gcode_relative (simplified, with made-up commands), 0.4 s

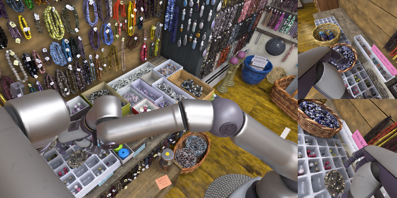R 592 241 89, 7 0 -100, 74 67 5, 40, tips 16 9 137, 26 93 139, 5 36 98, -11 31 88. L 558 339 256, 42 -36 -83, -12 -93 34, 106, tips 17 12 136, 28 -115 137, 6 -116 138, -18 -116 134. Camera 186 335 725, 47 -51 -72, -70 -71 5

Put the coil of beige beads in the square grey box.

T1 G91 G1 X-0.3 Y3.0 Z-22.4 A-1.3 B1.1 C-0.1 S40.1
